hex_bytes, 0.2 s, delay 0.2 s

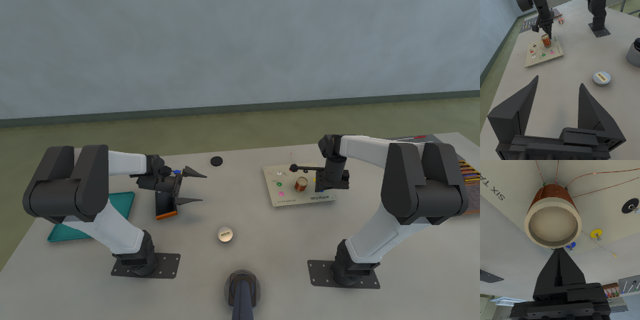R 303 616 407, 22 98 -2, 19 -3 98, 0. L -128 516 351, 94 33 2, -13 42 -90, 75. Camera 645, 0 73 68, 100 0 0

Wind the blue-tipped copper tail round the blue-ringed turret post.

7DE85F7EE9478067AAFFF800800800800800800000
